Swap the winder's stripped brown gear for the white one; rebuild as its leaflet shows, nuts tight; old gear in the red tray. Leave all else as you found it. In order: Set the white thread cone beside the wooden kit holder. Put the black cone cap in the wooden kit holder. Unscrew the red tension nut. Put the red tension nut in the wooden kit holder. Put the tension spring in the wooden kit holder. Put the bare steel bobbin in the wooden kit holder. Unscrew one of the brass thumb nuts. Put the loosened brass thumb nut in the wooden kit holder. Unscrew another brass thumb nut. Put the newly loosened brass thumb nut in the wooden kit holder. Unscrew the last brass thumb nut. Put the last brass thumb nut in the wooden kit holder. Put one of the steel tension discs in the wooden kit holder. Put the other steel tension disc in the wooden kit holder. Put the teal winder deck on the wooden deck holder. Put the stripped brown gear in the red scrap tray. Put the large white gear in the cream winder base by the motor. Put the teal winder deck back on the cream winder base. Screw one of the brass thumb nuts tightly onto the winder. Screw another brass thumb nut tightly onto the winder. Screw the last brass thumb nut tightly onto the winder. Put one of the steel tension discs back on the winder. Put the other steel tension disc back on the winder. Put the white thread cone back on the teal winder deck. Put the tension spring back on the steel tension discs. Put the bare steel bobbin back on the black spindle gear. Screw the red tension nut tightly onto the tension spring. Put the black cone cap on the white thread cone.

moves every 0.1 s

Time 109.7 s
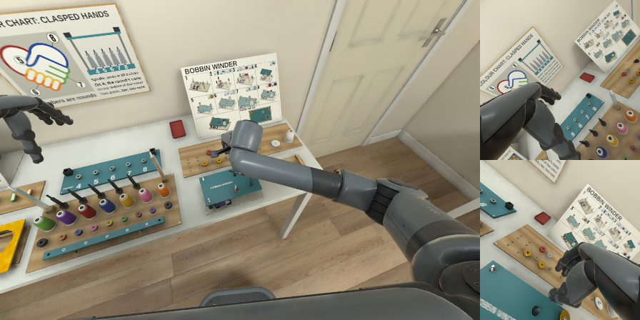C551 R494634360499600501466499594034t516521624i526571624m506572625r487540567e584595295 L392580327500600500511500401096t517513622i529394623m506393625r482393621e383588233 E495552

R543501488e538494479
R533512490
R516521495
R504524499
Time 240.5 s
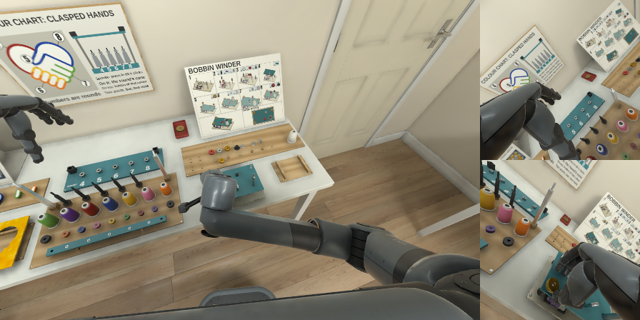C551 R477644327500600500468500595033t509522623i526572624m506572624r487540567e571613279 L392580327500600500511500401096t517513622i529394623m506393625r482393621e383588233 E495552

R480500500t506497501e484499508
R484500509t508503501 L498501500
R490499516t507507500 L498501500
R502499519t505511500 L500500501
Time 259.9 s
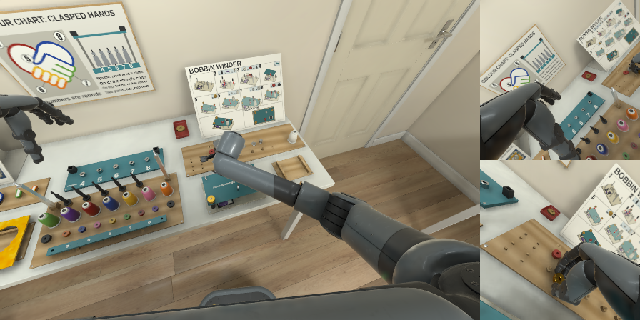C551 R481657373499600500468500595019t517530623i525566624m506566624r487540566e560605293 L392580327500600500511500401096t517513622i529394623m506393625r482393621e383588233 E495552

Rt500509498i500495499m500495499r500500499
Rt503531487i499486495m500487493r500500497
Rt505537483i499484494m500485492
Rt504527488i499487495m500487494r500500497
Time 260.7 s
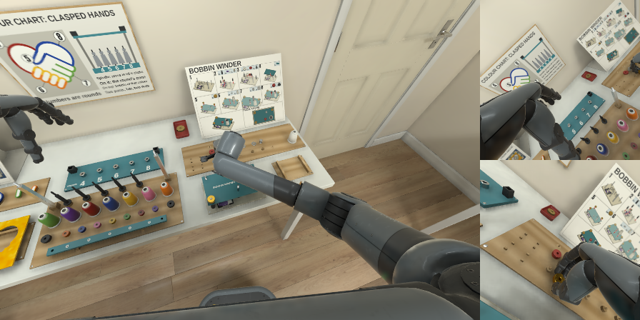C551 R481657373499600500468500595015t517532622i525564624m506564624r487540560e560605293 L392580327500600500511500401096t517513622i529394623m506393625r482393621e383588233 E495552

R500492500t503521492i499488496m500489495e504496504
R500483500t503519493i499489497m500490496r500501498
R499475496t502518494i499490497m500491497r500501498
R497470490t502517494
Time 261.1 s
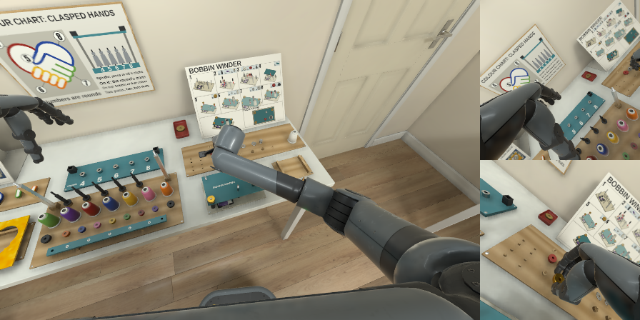C551 R480649371499600500468500595016t517532623i525564624m506564624r487541557e562603294 L392580327500600499511500401096t517513622i529394623m506393625r482393621e383588233 E495552

R493471479t502518494r500501499
R489474468m500490496
R487476462
R486479460
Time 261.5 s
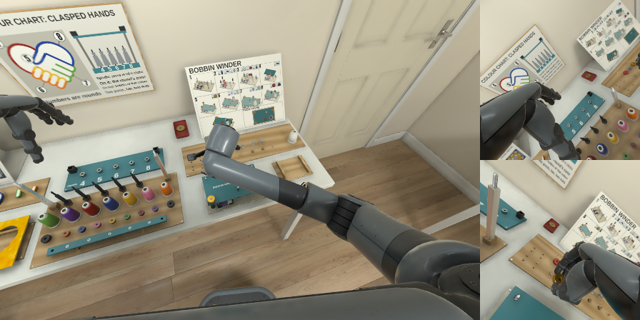C551 R476637358499600501468499595016t517532623i525564624m506564624r487542557e563605292 L392580327500600500511500401096t517513622i529394623m506393625r482393621e383588233 E495552

R485484461
R486491464e496505494
R491504475
R496515487
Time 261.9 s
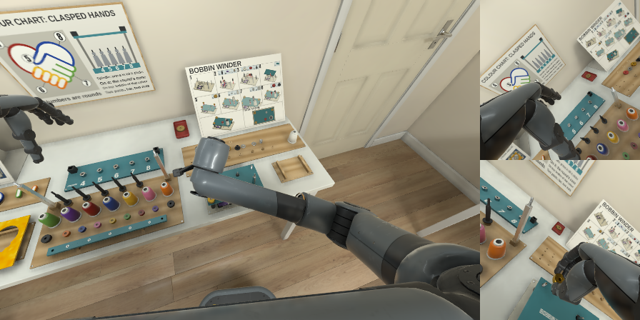C551 R472636345499600500468500595016t517532623i525564624m506564624r487542557e562608289 L392580328500600500511500401096t517513622i529394623m506393625r482393621e383588233 E495552

R499513495 L500500500
hold
hold
R500500500
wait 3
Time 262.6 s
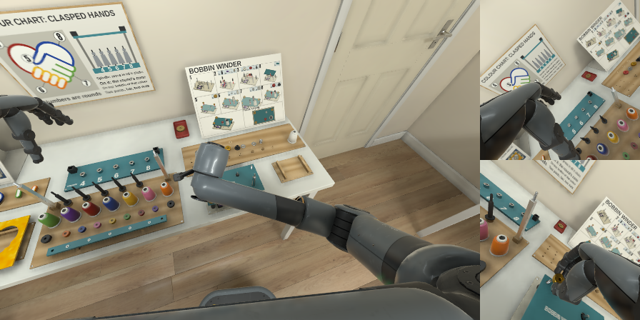C551 R471638344499600500468500595016t517532623i525564624m506564624r487542557e562609287 L391580327500600500511500401096t517513622i529394623m506393625r482393621e383588233 E495552

R496502498
R493504496
R495506497
R499507500
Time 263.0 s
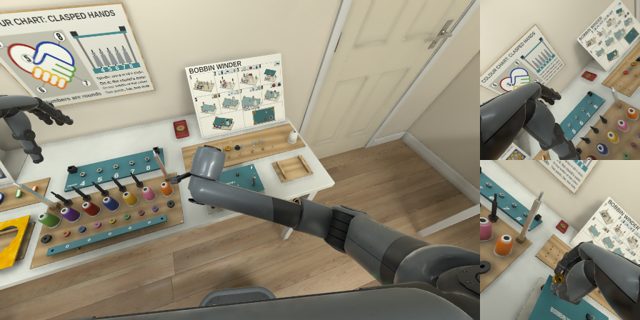C551 R469640343499600500468500595016t517532623i525564624m506564624r487542557e561609287 L391581327500600500511500401096t517513622i529394623m506393625r482393621e383588233 E495552

R500507500
R500506500
hold
hold
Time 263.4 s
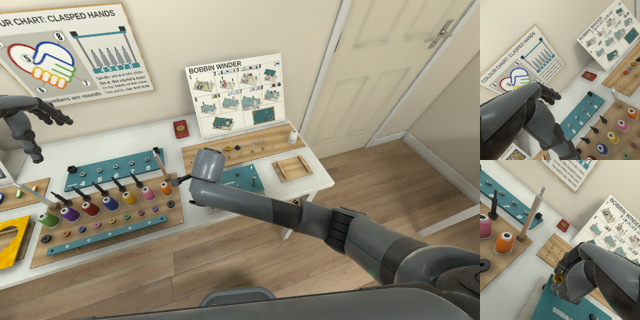C551 R469642343499600500468500595016t517532623i525564624m506564624r487542557e561610286 L391580327500600500511500401096t517513622i529394623m506393625r482393621e383588233 E495552

hold
R501503500
R501505500
hold
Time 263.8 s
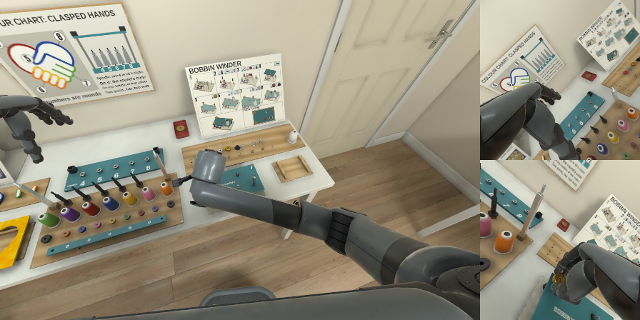C551 R469644343499600500468500595016t517532623i525564624m506564624r487542557e561610286 L391580327500600500511500401096t517513622i529394623m506393625r482393621e383588233 E495552

R500501499
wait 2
R500500500t501510497i500494498m500495498
R500500502t500499500i500499500m500499500
R499501506i500501500m500501500
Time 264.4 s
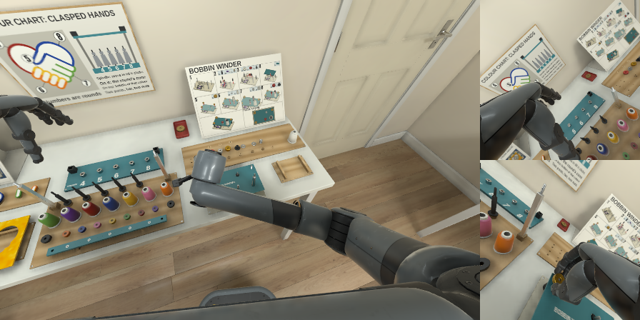C551 R469644344499600500468500595017t517530623i525564624m506564624r487542557e561610286 L391580327500600500511500401096t517513622i529394623m506393625r482393621e383588233 E495552

R497502511t500499500i500502500m500502500
R491502511t500501499i500503500m500503500
R486501509t501503499i500504500m500504500
R487501512t501503499i501506500m500506500r500499504e488494510
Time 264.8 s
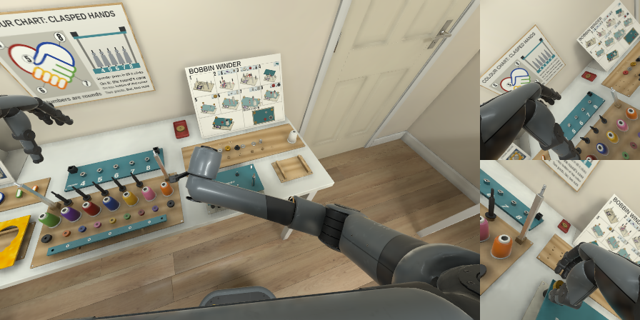C551 R465644347499600499468500595032t516519624i525567624m506567624r487542557e557609288 L391580328500600500511500401096t517513622i529394623m506393625r482393621e383588233 E495552

R492501517t501505499r500498506e494490514
R502500518r500498506e501490512
R512499516r500499506
R519500509t496504499r500500504
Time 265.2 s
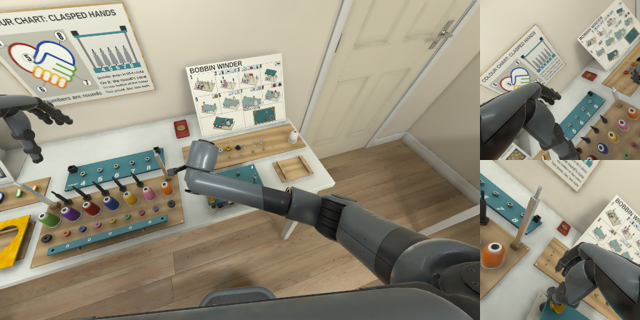C551 R465644352499600499468500595032t523523623i526572624m506571624r487540564e557605292 L392581327500600500511500401096t517513622i529394623m506393625r482393621e384588233 E495552

R523500502t493501500 L503499500
R519502493500500499500t491495501
R511503485t492489502r500500501 L503499500
R499502482t495486502
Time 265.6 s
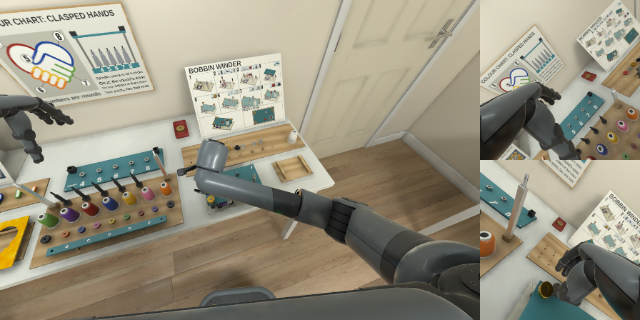C551 R471644350500600500468500595026t514529622i526572624m506572624r487540566e561607290 L392580327500600499511499401096t517513622i529394623m506393625r482393621e383588233 E495552

R488500484t499488502 L498500498
R482499492t502492501
R481499501t504497500 L498500500
R487500509t504501500 L499500500
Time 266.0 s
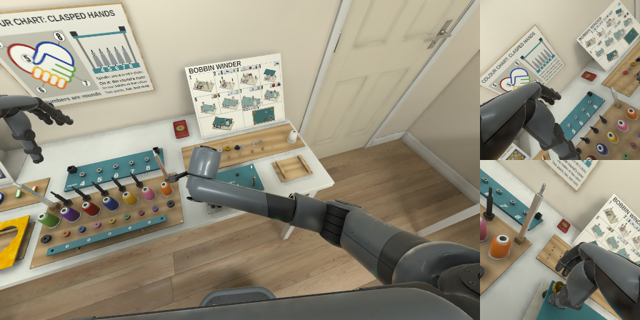C551 R465644347500600500468500595042t513513624i526572624m506572624r487540567e558607290 L392580327500600500511500401096t517513622i529394623m506393625r482393621e383588233 E495552

R494500514t504505500
R503499516t503508500 L501500501
R511500516t501511499
R518501510t497513499
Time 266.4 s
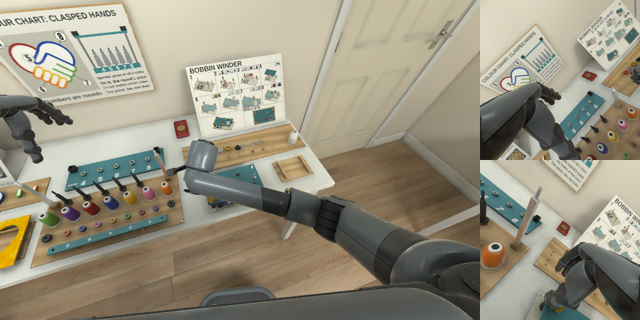C551 R464644351499600500468500595042t522513624i526572624m506572624r487540567e556606292 L392580327500600500511500401096t517513622i529394623m506393625r482393621e383588233 E495552

R523501503t494510499
R523501496t491509499 L504499501
R520502492t486505499e517502496 L505499502
R512502491t483500500
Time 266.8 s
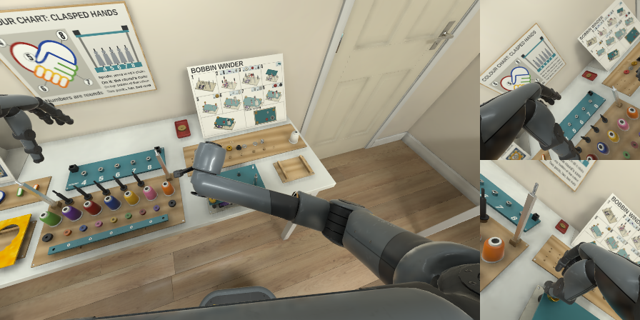C551 R469644349498600500469500595026t532529622i526572624m506572624r487540567e562607290 L392581328500600500511500401096t517513622i529394623m506393625r482393621e384588233 E495552

R505502492t480496500 L505498501
R497502497t481497500
R490501505t482501498
R489501512t489504498 L499501501
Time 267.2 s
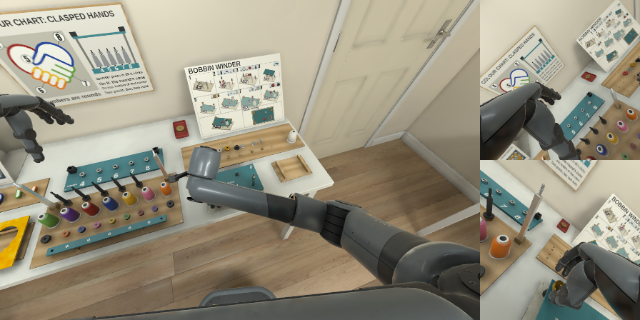C551 R465644347499600500468500595039t512516624i526572624m506572624r487540567e557607290 L392580328500600500511500401096t517513622i529394623m506393625r482393621e382588234 E495552

R492501517t493508498 L497502500
R501500519501499500500t499515499 L497501499
R510500518t502523499
R518501515t504529499
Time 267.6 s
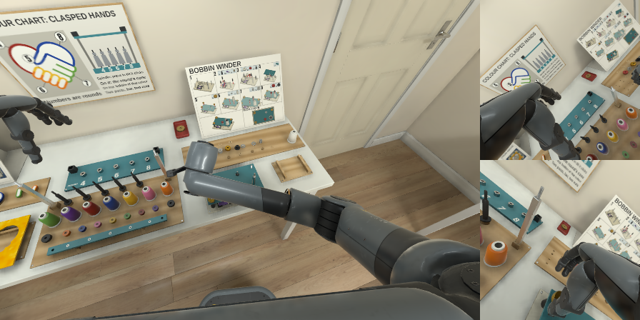C551 R464644351499600499468500595054t511501623i526572624m506572624r487540567e556606293 L391580327500600500511500401096t517513622i529394623m506393625r482393621e383588234 E495552

R521501510t502534497
R519501503t502538496 L502502505
R507500493t507532495
R497500486t505506499 L499500501
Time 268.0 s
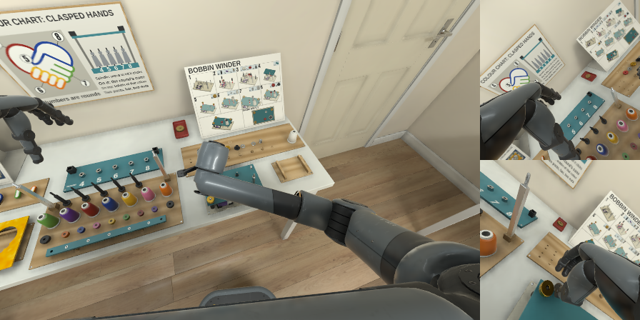C551 R471644350499600500468500595019t513536620i526572624m506572624r487540567e561607289 L391581327500600499511499401096t517513622i529394623m506393625r482393621e383588232 E495552

R490499485t503489503
R483499490t504481505 L500499498
R477500494t505477505e483497506 L499500498
R478501501t511478504
